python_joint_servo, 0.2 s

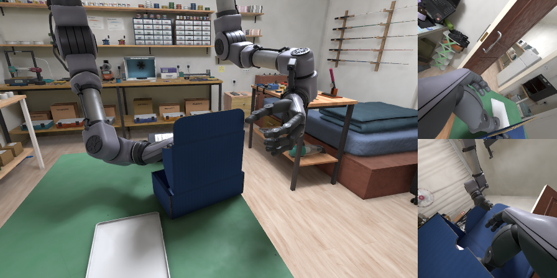R joints -11 -3 58 127 -61 -152, 326 1 84, 65 54 -54, 33 43 84, 72, tips 17 8 123, 25 95 126, 5 95 125, -15 96 122, -37 91 108. L joints -2 7 88 76 -63 8, 432 93 204, -19 -95 -27, -96 12 23, 58, tips 15 -12 124, 24 -84 125, 5 -85 125, -14 -85 121, -36 -84 109. Torso joints 720. Base. Camera 779 -232 358, -81 46 -36, 50 87 0
right.servo_j([-0.194, -0.045, 1.007, 2.217, -1.061, -2.658])
right.gripper.move(0.072)
right.move_thumb(0.017, 0.008, 0.123)
right.move_index(0.025, 0.095, 0.126)
right.move_middle(0.005, 0.095, 0.125)
right.move_ring(-0.015, 0.096, 0.122)
right.move_little(-0.037, 0.091, 0.108)
left.servo_j([-0.029, 0.127, 1.539, 1.325, -1.105, 0.145])
left.gripper.move(0.058)
left.move_thumb(0.015, -0.012, 0.124)
left.move_index(0.024, -0.084, 0.125)
left.move_middle(0.005, -0.085, 0.125)
left.move_ring(-0.014, -0.085, 0.121)
left.move_little(-0.036, -0.084, 0.109)
torso.move(0.720)
base.move(0.000, 0.000, 0.000)

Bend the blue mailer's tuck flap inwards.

right.servo_j([-0.180, -0.043, 0.963, 2.231, -1.082, -2.683])
right.gripper.move(0.093)
right.move_thumb(0.018, -0.013, 0.120)
right.move_middle(0.005, 0.096, 0.125)
right.move_little(-0.038, 0.094, 0.106)
left.servo_j([-0.046, 0.039, 1.614, 1.202, -1.135, 0.228])
left.gripper.move(0.060)
left.move_thumb(0.015, -0.010, 0.124)
left.move_ring(-0.014, -0.084, 0.121)
left.move_little(-0.036, -0.084, 0.110)
